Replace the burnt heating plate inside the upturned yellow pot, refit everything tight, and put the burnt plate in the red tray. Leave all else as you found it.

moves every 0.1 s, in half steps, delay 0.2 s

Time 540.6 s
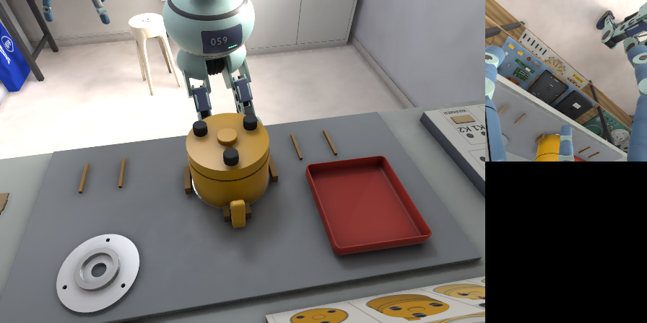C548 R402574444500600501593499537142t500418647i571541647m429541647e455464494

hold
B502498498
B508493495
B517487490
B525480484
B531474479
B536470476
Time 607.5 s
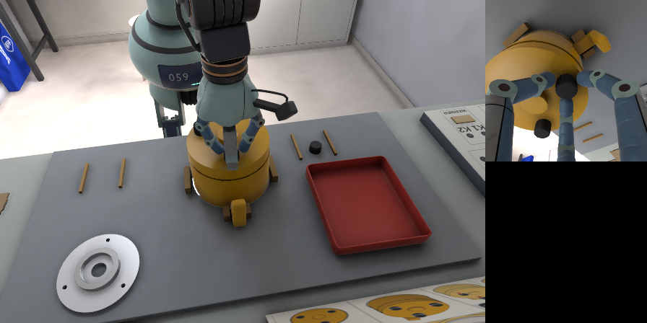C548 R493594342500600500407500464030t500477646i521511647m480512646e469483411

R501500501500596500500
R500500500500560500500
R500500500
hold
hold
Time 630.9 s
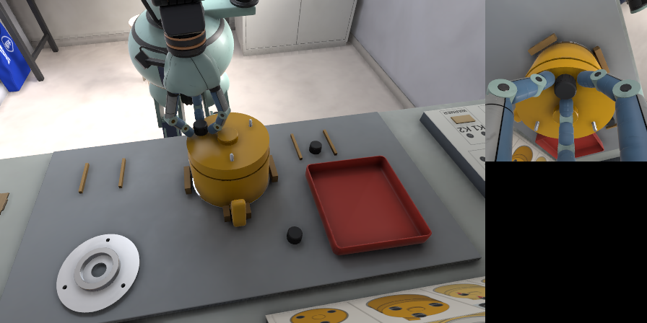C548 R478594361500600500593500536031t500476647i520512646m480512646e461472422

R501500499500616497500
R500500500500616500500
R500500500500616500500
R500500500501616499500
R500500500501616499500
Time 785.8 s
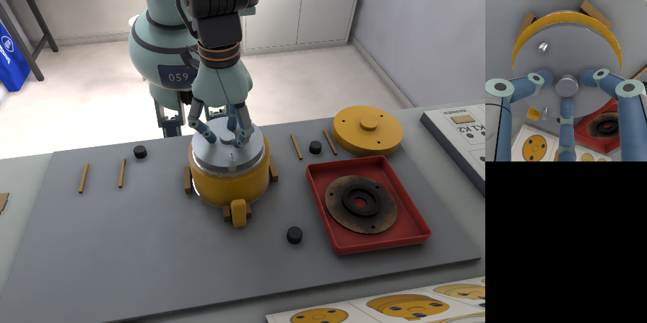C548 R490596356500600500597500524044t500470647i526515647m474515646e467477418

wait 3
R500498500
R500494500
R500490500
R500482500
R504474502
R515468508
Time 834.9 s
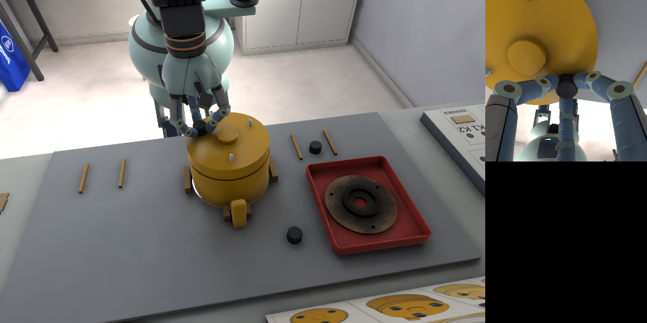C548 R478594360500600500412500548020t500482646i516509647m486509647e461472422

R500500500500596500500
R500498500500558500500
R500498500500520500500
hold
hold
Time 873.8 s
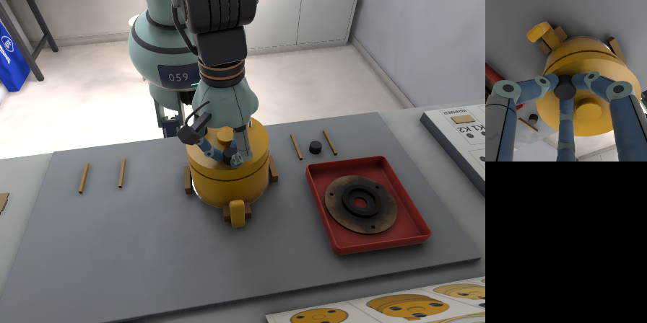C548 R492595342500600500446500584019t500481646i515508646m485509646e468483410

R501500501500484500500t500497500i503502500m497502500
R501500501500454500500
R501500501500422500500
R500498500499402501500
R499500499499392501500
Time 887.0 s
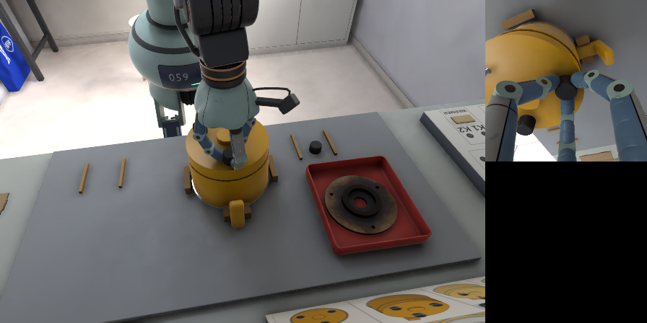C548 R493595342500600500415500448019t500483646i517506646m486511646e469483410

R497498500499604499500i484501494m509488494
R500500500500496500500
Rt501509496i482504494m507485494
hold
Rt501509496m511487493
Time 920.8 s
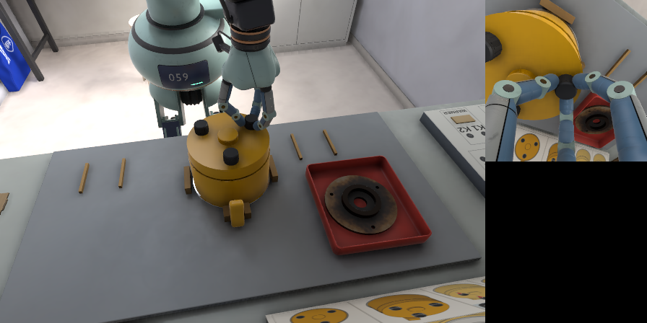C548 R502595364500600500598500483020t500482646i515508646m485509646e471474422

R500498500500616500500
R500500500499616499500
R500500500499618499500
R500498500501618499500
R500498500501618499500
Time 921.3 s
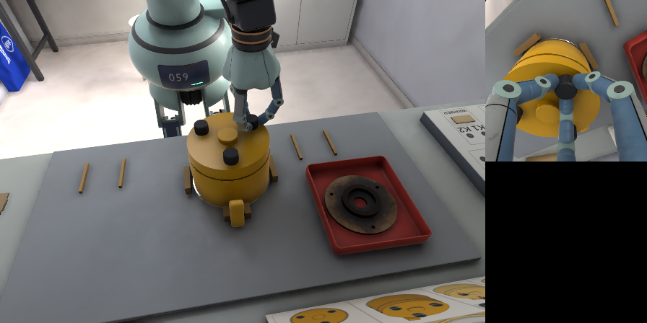C548 R502595364500600500538500407020t500482646i515508646m485509646e471474422

R500500500500616500500
R499498501500616500500
R499498501500618500500
R500500500500618500500
R500498500500616500500i486495493m512491493
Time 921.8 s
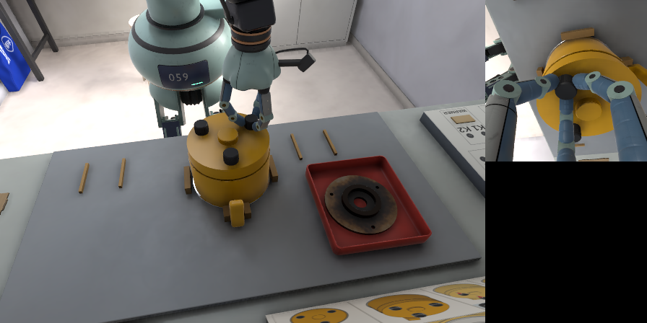C548 R502595364500600500425500434020t500482646i515508646m485509646e471474422

R500498500499616499500
R500500500500616500500
R500498500500616500500
R501498501500610500500
R501500501500596500500
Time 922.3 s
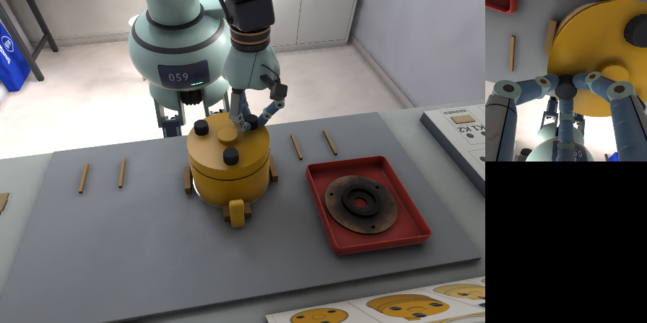C548 R502595364500600500408500538020t500482646i515509646m484509646e471474422

R500498500500558500500
hold
Rt500507497i488496495m510492494
Rt500505498i491497497m508493496
hold
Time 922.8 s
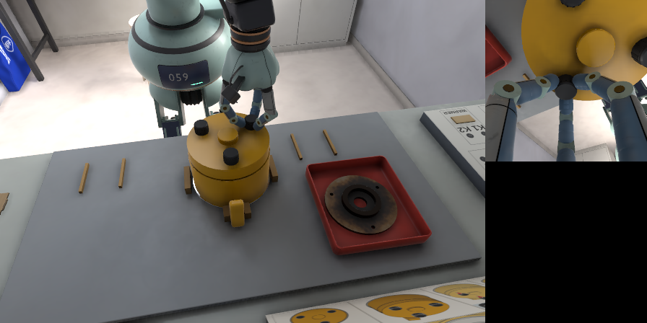C548 R502595364500600500434500575020t500482646i515509646m484509646e471474422

Ri490497496
Rm509493495
R501498501
hold
hold
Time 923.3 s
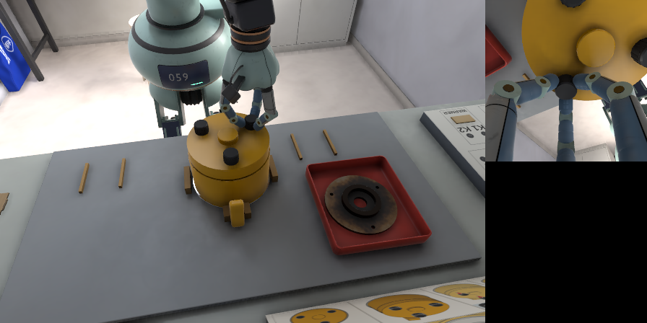C548 R502594364500600500434500575020t500482646i515509647m484509646e471474422

Rt500503499i495498498m505496498
R501498501500498500500t500501500i499500500m500500501
R501498501500494500500t500498500i502501500m498501500
R500500500500484500500t500497500i503502500m497502500
R500500500500454500500
R500500500500422500500
R500500500500404500500t500499500i502501500
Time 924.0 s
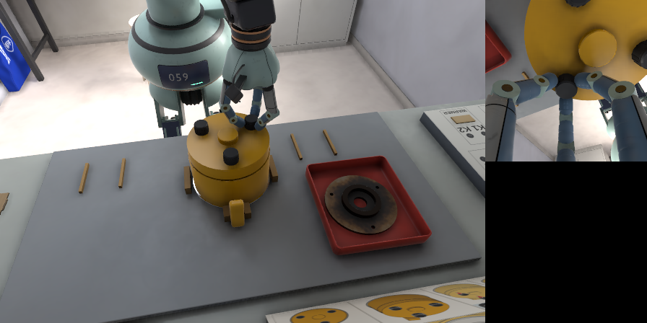C548 R502594364500600500421500562027t500478646i518511647m481511647e471474422

R500500500500394500500t500499500
R500500500500392500500m499500500
R500500500500392500500
R499500499499390501500
R499500499499390501500
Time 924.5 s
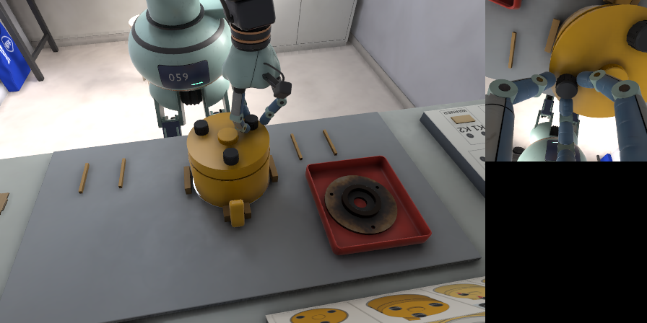C548 R502594364500600500405500469030t500477646i520512647m480511647e471474422

R500500500500392500500
R500500500501390501500
R500500500501388501500
R500500500500392500500
R500500500500390500500
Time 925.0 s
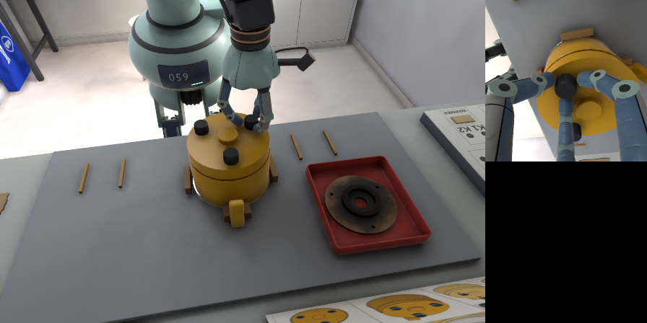C548 R502594364500600500480500402030t500477646i520512647m480511647e471474422

R499498501499392501500
R500500500499392501500
R500500500500390500500
R500500500500388500500
R500500500500390500500
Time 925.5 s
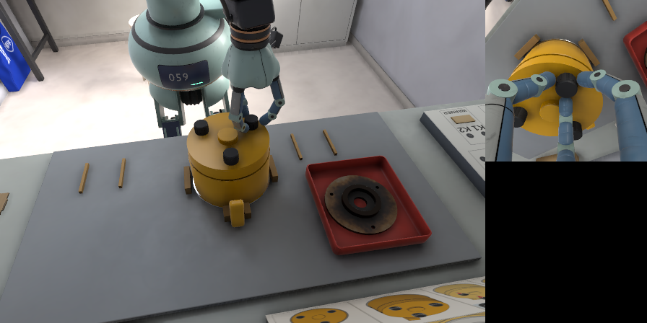C548 R502594364500600500567500426030t500477646i520512647m480511647e471474422

R500500500499390501500
R500500500499392501500
R500500500500390503500
R500500500501392501500
R500500500500390500500
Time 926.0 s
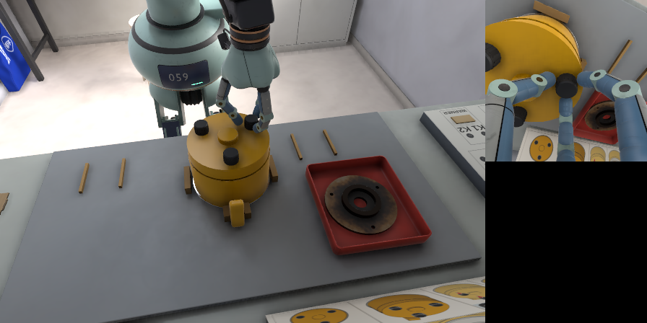C548 R501594364500600500595500531030t500477646i520512647m480511647e471474422

R500500500500392500500
R500500500499392501500
R500500500499392501500
R500500500500398500500
R500500500500408500500
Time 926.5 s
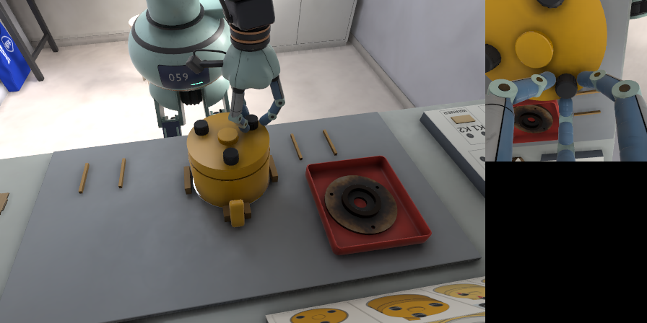C548 R501594364500600500521500598030t500477646i520512647m480511647e471474422

R500500500500444500500
hold
R500500500500498500500
hold
Rt500504501i495497500m505498500
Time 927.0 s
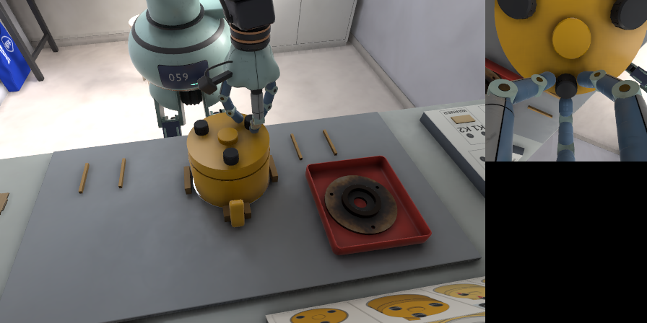C548 R502594364500600500477500597030t500477646i520512647m480511647e471474422

hold
R500500500500502500500t500505500i495497500m505497500
R500500500500504500500t500506499i495497499m501500499
R500500500500506500500t500503499i496498498m504498498
R500502500500510500500t500506497i491495495m509495495
R500502500500522500500t500508496i489493494m512493494
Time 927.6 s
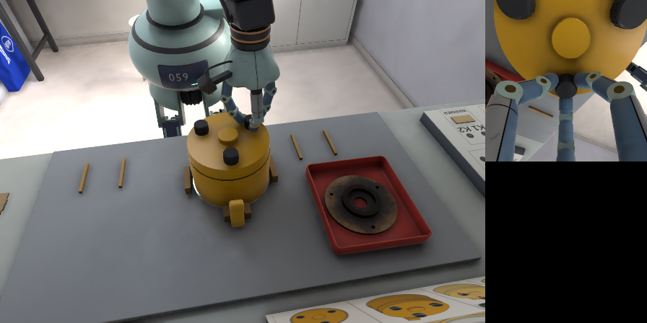C548 R502594364500600500480500598022t500482647i516509647m483510647e471474422

R500500500500554500500i489494494m511493495
R500500500500584500500
R500500500500602500500t500508496i488495494
R500500500500612500500t500509496i487494493m512493494
R500500500501614499500t500510495i485493492m513492493
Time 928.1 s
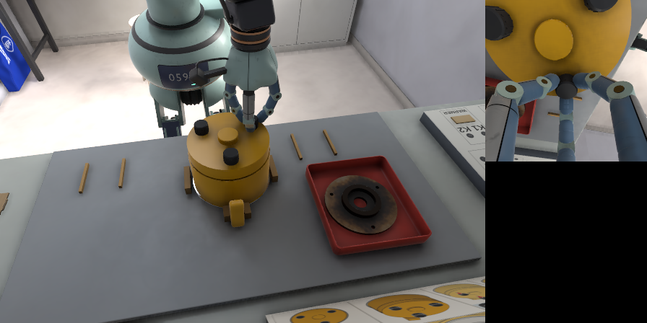C548 R502594364500600500538500592020t500482646i516509647m484509646e471474422

R500498500501614499500t500511495m514491493
R500498500500616500500
R500498500500616500500
R500498500500616500500
R500498500500616500500
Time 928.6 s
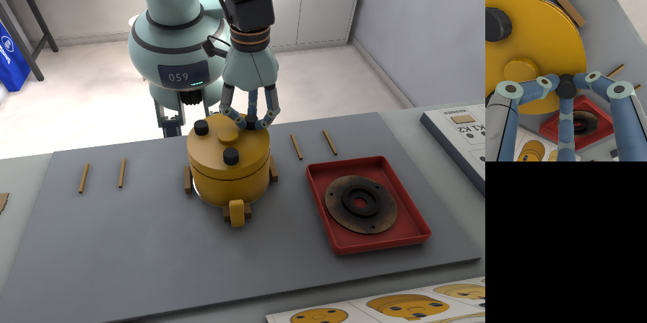C548 R501595364500600500598500519019t500483646i516509647m484509646e471474422

R500498500500616497500
R500498500500614497500
R500498500500614500500
R501498499500614500500
R501498499501614499500
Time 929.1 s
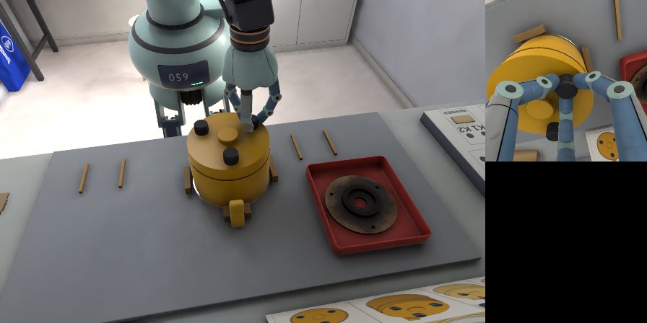C548 R501595364500600500561500421019t500483646i516509647m485509646e471474422

R500498500500614497500i484494492m513492493
R500498500499614499500
R501498499500616500500
R501498499500614500500i482497492m510489493
R499500501500456500500i481500492m509485493
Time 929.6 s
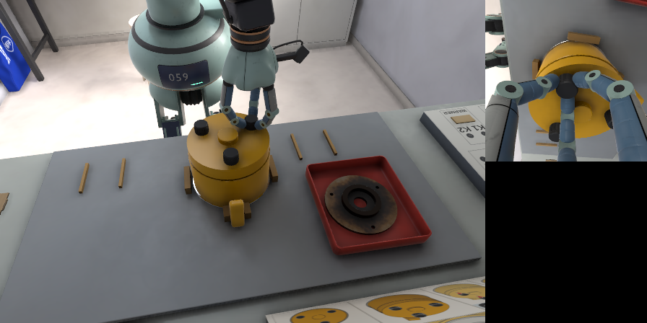C548 R502595364500600500449500414019t500483646i517505646m487513646e471474422

Ri481503493m507483493
hold
Ri486498493m513488492
hold
R499500501
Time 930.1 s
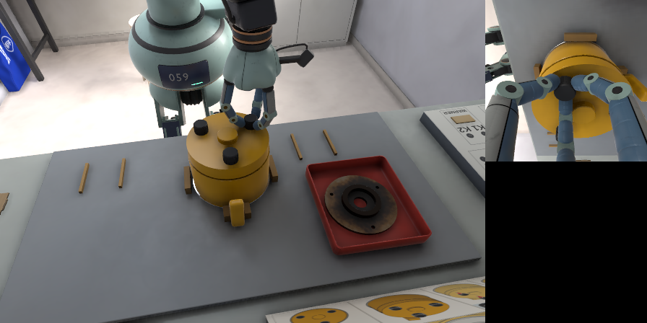C548 R502595364500600500466500406019t500483646i512508646m482510647e471474422

hold
hold
Ri488498494m515489492
R500500500
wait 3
R496498501500498500500t500507497i492499496m511492495
R493498504500496500500t500502499i498500499m503498499
R493500504500494500500t500499500i501501500m499501500
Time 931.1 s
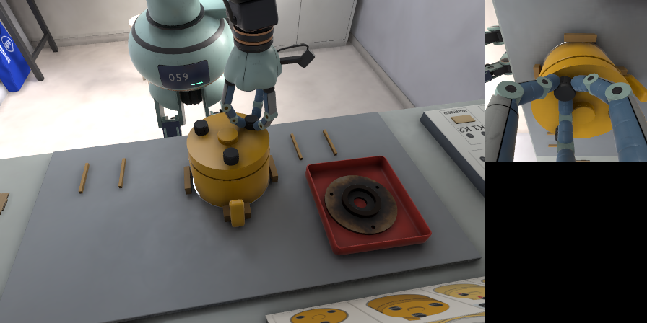C548 R502595364499600500467500406019t500483646i513508646m482510647e471475422

R494500503500486500500t500497500i502501500m497501500
R496500501500460500500t500496500i502502499m496502500
R497500500500440500500m498501500
R500500500500458500500
hold
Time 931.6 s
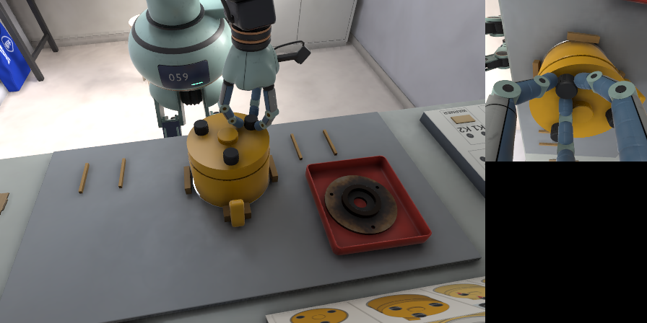C548 R501595364500600500488500401028t500479647i517511646m479511647e471474422

R500500500500498500500
hold
Ri499499500
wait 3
R500502500
hold
hold
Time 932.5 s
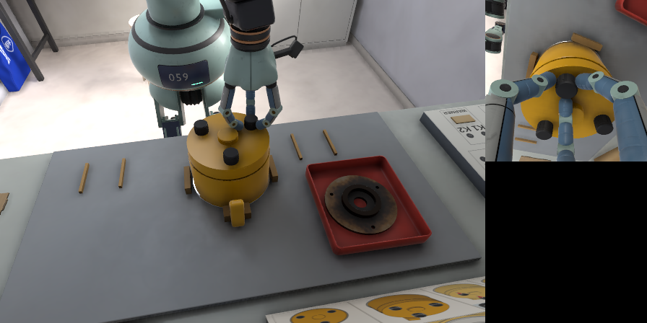C548 R501595364500600500501500400029t500478647i517511646m479512647e471474422

hold
Rt500505500i501499501m505498500
R500500500500502500500
R500500500500504500500t500505500i501500500m505497499
R500500500500504500500t500500499m505497500
R500500500500510500500t500501499i498499499m502499499
R500500500500522500500t500506498i493496498m507496497
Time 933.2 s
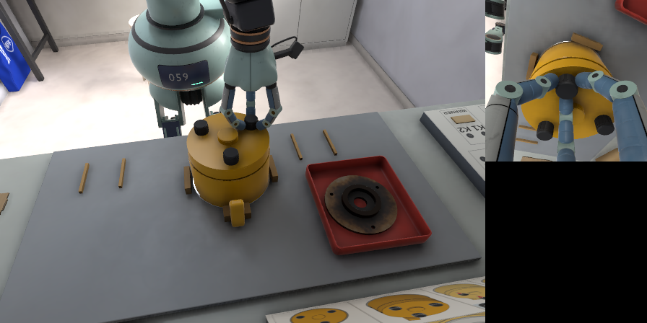C548 R501595364500600500499500400023t500482647i518511647m483510647e471474422

R500500500501538499500t500509497i489494496m510494495
R500500500501554499500i492495497m508495496
R501500499500556500500i490495496m508493495
R501500499500550500500t500509496i488496494m508492495
R500500500500496500500t500510496i485497494m507491495
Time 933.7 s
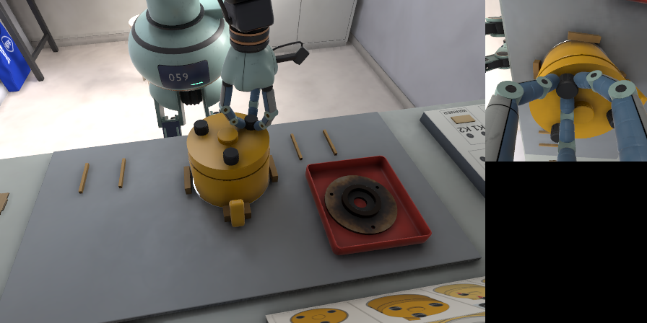C548 R501595365500600500461500408020t500483646i519507647m487510646e471474422

Ri484498493
Rm507490495
hold
hold
Rt500508496i488497495m507492496
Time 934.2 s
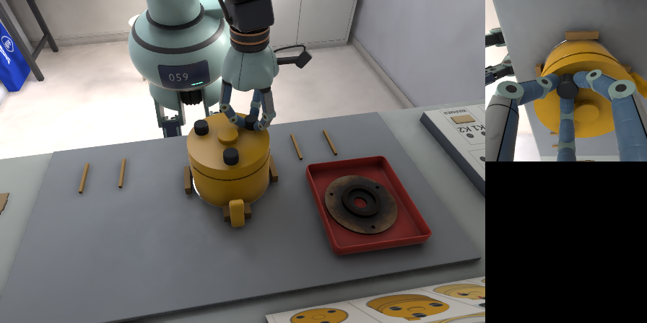C548 R501595365500600501463500407021t500482647i519508646m486510646e471474422

Rt500504498i495499498m503497498
Rt500499500i501500500m499500500
Rt500497500i502501500m497501500
Rt500496500i503503500m496502500
Rt500485500i511509500m487507500
Rt500477500i519514500m479511501
Ri515510500
Ri508505500m489506500
hold
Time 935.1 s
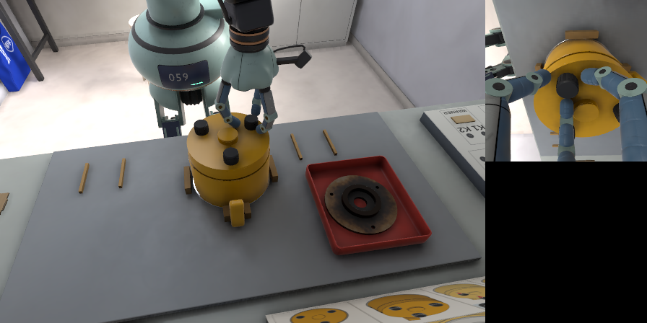C548 R501595364500600500463500407063t500460647i535520647m467519647e471474422

hold
hold
R500498500
R500494500
R500488500
R500480500
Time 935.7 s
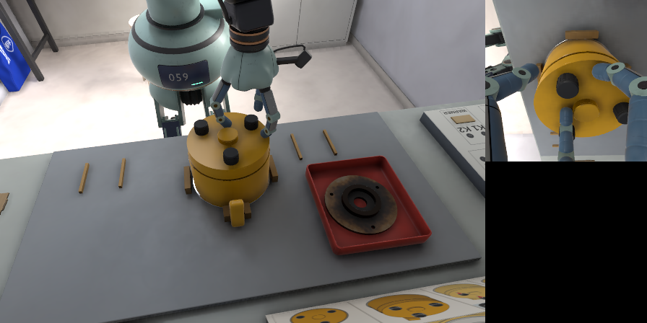C548 R501595364500600500463500407070t500457647i537521647m463522647e470474422

R500472500
R496462507
R487454518
R476446530
R467440544
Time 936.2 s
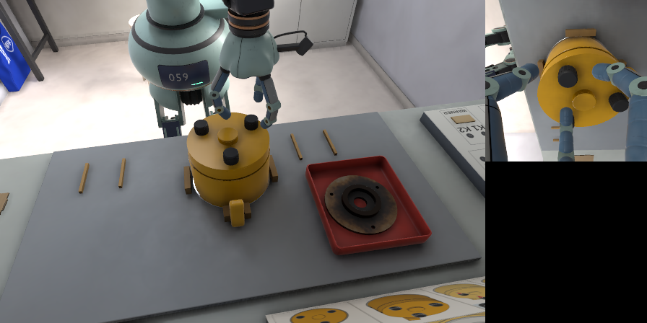C548 R500585366500600500463500407070t500457647i537521647m463522647e468470428

R461440552
R458444555
R460452551
R466466546
R475484534
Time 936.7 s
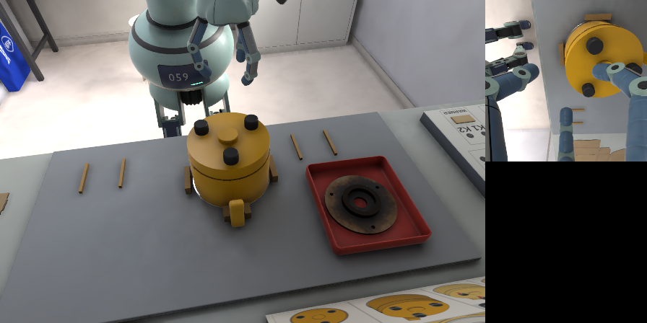C548 R489570380500600500463500407070t500457647i537521647m463522647e458460446

R484500523500500500500
R491504511
R497502503
hold
hold
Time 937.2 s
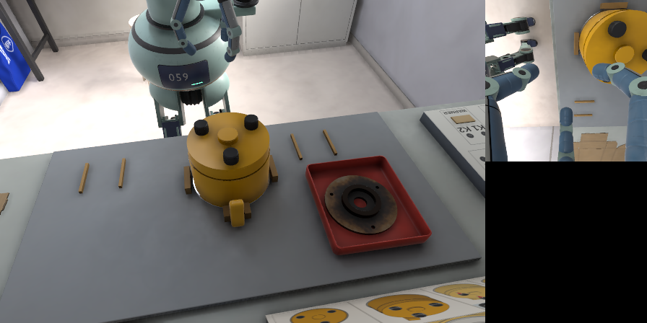C548 R485568385500600500463500407070t500457647i537521647m463522647e455459452

hold
hold
hold
hold
hold
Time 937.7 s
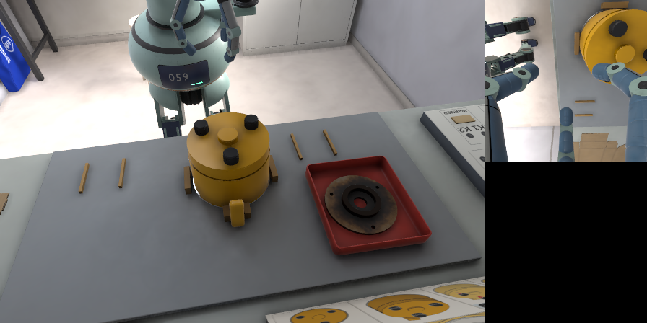C548 R485568385500600500463500407070t500457647i537521647m463522647e455459452

hold
hold
hold
hold
hold
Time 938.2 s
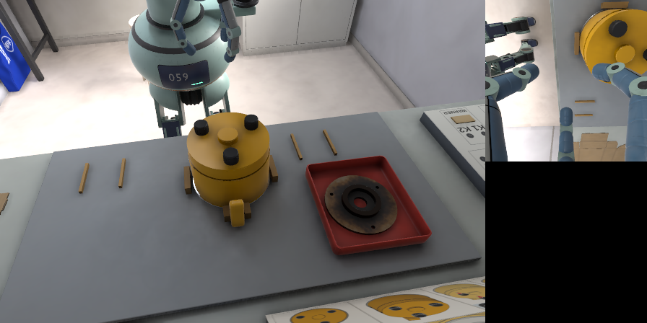C548 R485568385500600500463500407070t500457647i537521647m463522647e455459452

done
